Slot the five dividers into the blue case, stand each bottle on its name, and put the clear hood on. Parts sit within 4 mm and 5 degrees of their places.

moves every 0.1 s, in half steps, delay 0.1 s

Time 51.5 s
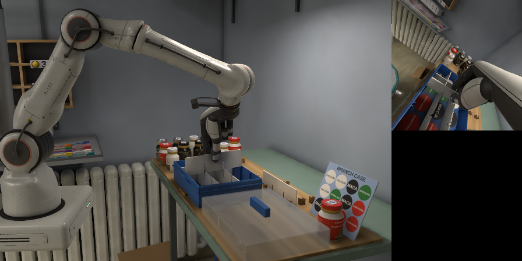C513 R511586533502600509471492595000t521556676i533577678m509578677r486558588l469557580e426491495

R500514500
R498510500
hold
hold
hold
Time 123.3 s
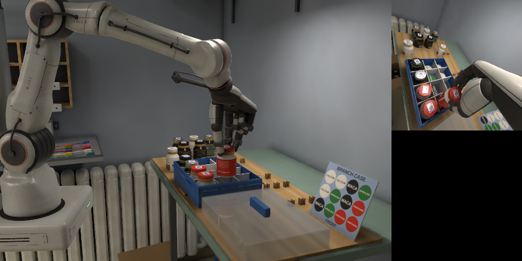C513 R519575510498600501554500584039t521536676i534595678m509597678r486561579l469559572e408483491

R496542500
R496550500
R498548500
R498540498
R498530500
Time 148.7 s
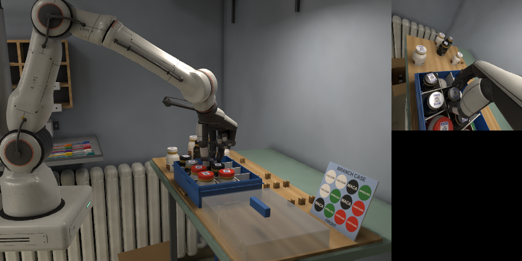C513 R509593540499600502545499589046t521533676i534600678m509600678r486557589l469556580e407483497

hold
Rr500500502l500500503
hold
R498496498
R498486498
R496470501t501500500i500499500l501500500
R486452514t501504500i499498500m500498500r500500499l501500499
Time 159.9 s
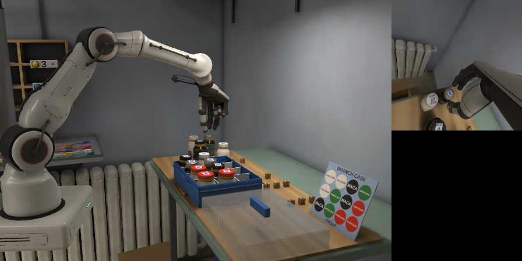C513 R511583631499600499545502589048t521531676i534601678m509601678r486557594l470556585e424500532

hold
hold
hold
hold
R498508498
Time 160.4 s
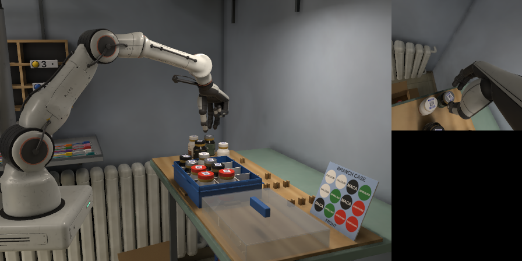C513 R511583633500600499545501589048t521531676i534601678m509601678r486557594l470556585e425501533

R498522498
R498536498
R500542498
R498534498
R499522496
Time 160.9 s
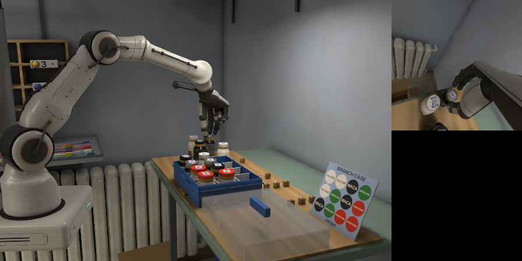C513 R512590633500600499545501589048t521531676i534601678m509601678r486557594l470556585e426502534

R498506498
R498500498
hold
Rt501503500i499497500m500497500
Rt501505500i499495500m500495500
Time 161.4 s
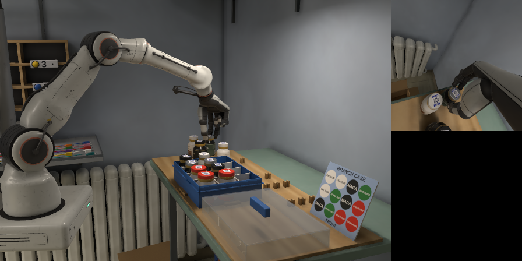C513 R512594633500600500545501589048t521531676i534601678m509601678r486557594l470556585e426502534

Ri500495500
Rt500504500i500495500m500495500
Rt500503500i500495500m500495500
Rt500503500i500499500m500495500
Rt500498500m500495500
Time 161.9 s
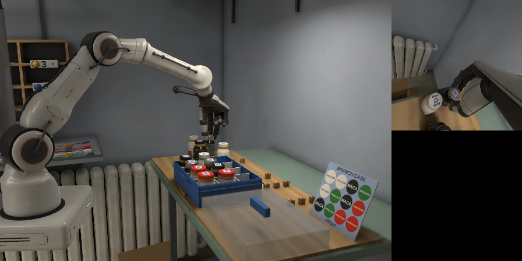C513 R512594633500600500545501589036t521537677i534594678m509593678r486557594l470556585e426502534

Rt500503499i500497499m500499499
Rt501510498i499493499m500497498r499500496l500500497
Rt501512498l501501496
R498496498t501513498i499494499m500496499r500500496
R498484498t501513497i499493498m500495498r500500496l501501496
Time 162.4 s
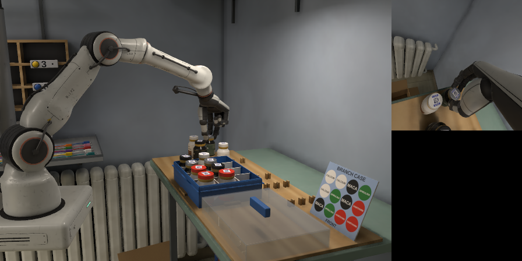C513 R512594633500600500545501589034t522538676i534593678m509592677r486557591l470556581e426502534

R498466498t501514497i499491498m500493498r500500496
R498436498r500501496l501501497
R499412496t501514497r500501496l500501497
R500400486t501516497m500493498r500501496l500501497
R504404470t501518496i499490497m500492497r500501496l500501497
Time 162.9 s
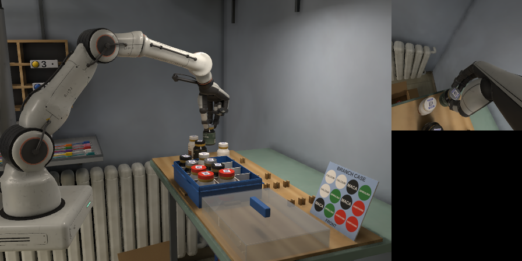C513 R512579632500600500545500589033t521538676i534593678m509592678r486558585l470558576e425500533

R510434437t502519495i498489497r500501496l500501497
R516470405r499501497
R520494388r499502498l500501498
R520498388
R520500388
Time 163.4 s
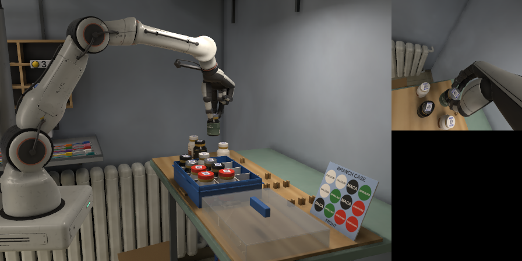C513 R516568611500600500545500589033t521538677i534593678m509592678r486560580l469560572e420493522

R520500388
R518502387
R518500387
R520500388
R520500386
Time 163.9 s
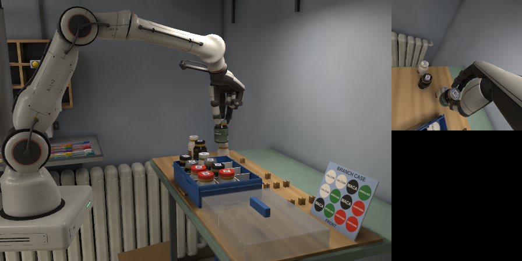C513 R521567582500600501545499589033t521538676i534593678m509592678r486560580l469560572e417488511

R520502386
R520502386
R518500387
R518498387
R518500387
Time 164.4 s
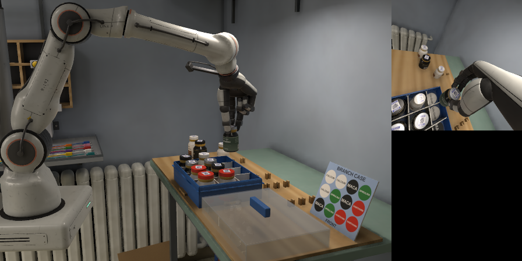C513 R527568552500600501545499589033t521538676i534593678m509592678r486560580l469560572e416487502

R520500386
R519500394
R517500397
R515502411
R511500431
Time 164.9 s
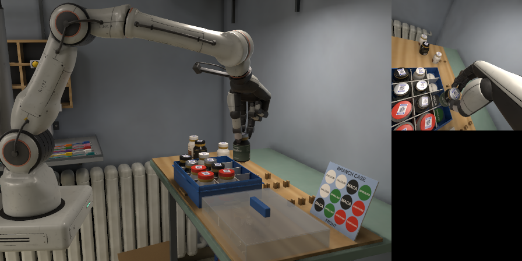C513 R533568524500600501545499589033t521538676i534593678m509592678r486560580l469560572e420488494

R508500455
R503500472
R500498488
hold
R498498500
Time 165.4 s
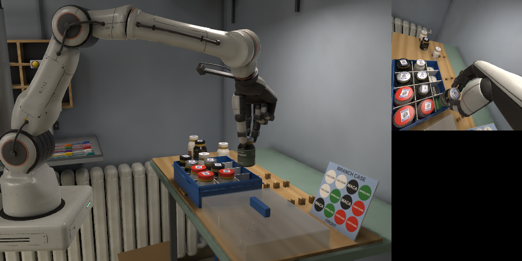C513 R534568515500600500545500589033t521538676i534593678m509592678r486560580l469560572e422489491

hold
hold
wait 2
R500508500
R500520500500500502500
R500534500
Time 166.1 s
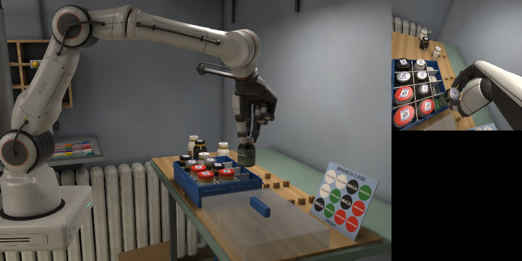C513 R535569515500600500545500589033t521538676i534593678m509592678r486560580l469560572e423489491

R500542500
R500540500
R498536500
R498540500
R498550500
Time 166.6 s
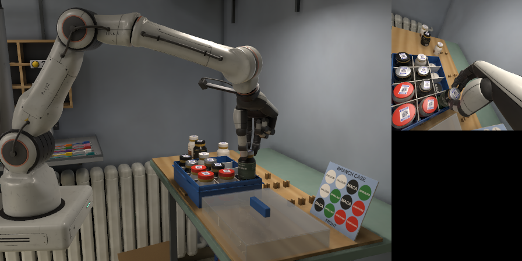C513 R535579515498600500545501589033t521538676i534593678m509592678r486560580l469560572e425491491

R498550498
R496540498
R496528498
R498518500t502514497i499492498m499494498
R498508500t501505499i500497499m500498499
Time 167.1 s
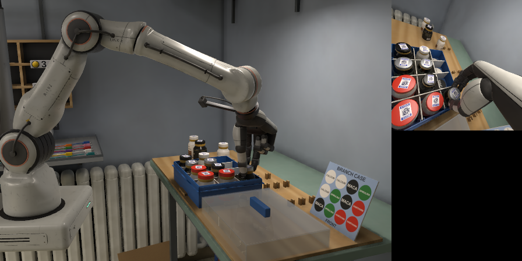C513 R535591515498600500545501589033t521538676i534593678m509592678r486560580l469560572e428493491

Rt500499500i500501500m500501500
Rt500499500i500501500
Rt500498500i500502500m500502500
Rt500498500i500502500m500503500
Rt500495500i499506500m500507500r500499502l500499502
Rt500496500r501496504
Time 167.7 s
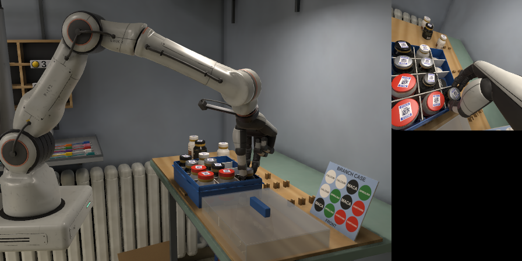C513 R535592515499600500545501589039t521535677i534596678m509595678r486560580l469560572e428493491

Rt500499500i500503500r500498508l501497507
Rr500499506l502496506
Rr500500504l501498507
Rr500500503l501499506
Rr500500503l500501504
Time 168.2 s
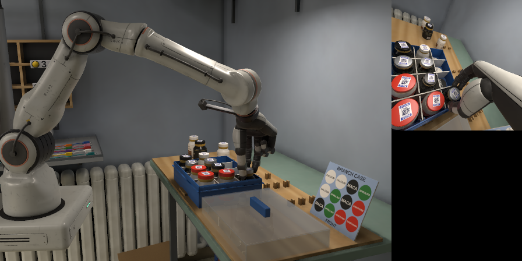C513 R535592515499600500545501589046t521533677i534600678m509600678r486557588l470555581e428493491

Rr500500503l500500502
Rr500500503
Rr500500503l501500501
R498486500
R498470502t500498500i500502500m500502500
R492450517
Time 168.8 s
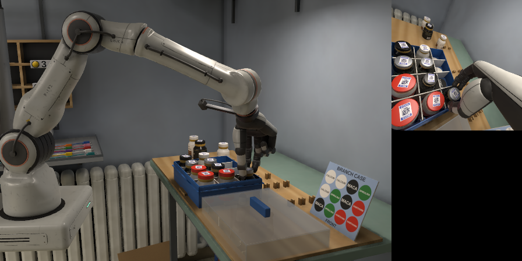C513 R535592515498600500545501589046t521533677i534600678m509600678r486557593l470556585e428493491

R483444538
R473460569
R464488592
R461500604
R461498604
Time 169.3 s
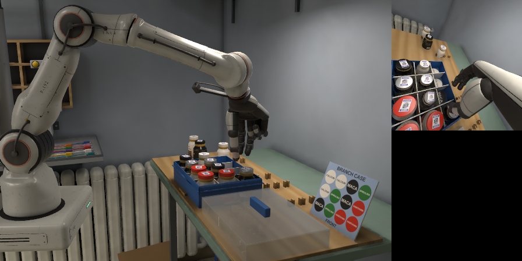C513 R530582529498600500545501589050t521531677i534602678m509602678r486557594l470556585e421489495

R461498604
R461500604
R461500602
R461498602502500498500
R461498600
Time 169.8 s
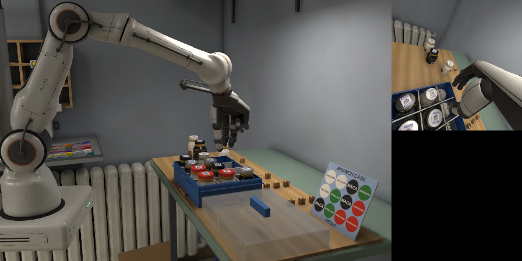C513 R520583557498600499545502589050t521531677i534602678m509602678r486557594l470556585e415486503

R461498600
R461498600
R463498600
R461498602
R462498598
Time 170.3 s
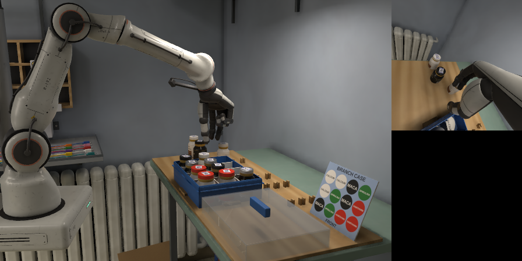C513 R510583585499600499545502589050t521531677i534602678m509602678r486557594l470556585e412486510

R467498587
R473498571
R482498550
R488498529
R495498511
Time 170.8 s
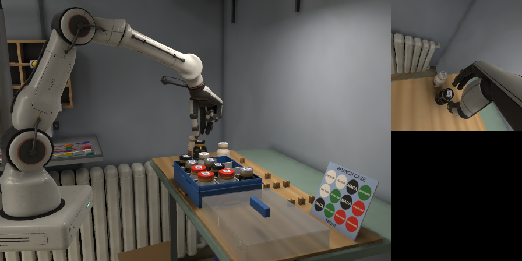C513 R502583607499600499545502589050t521531677i534602678m509602678r486557594l470556585e412488517

hold
hold
hold
R498496498
hold
